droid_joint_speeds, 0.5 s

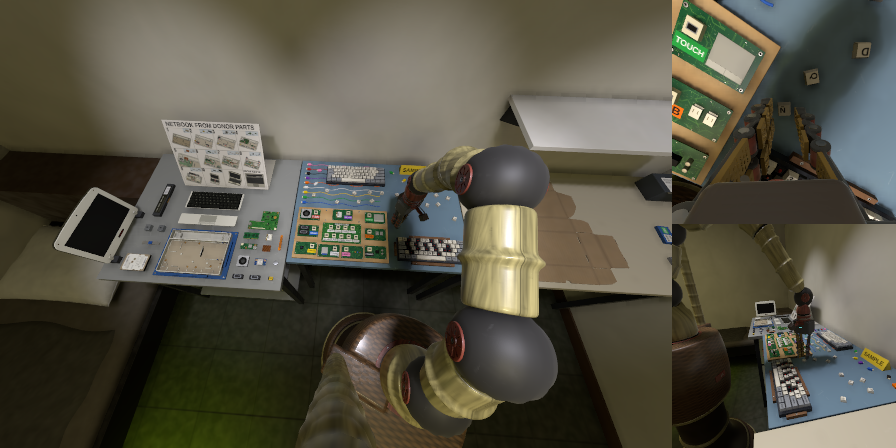R joints -19 23 41 85 1 32 -41, 562 184 41, 0 1 -100, 85 -52 -1, 26. Torso joints 249. Base. Camera 34 223 919, 40 20 -89, 46 -89 0

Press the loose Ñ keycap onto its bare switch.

[-0.01, 0.04, 0.02, -0.01, -0.03, -0.06, 0.02, 0.92, 0.000, 0.000, 0.000, 0.000]
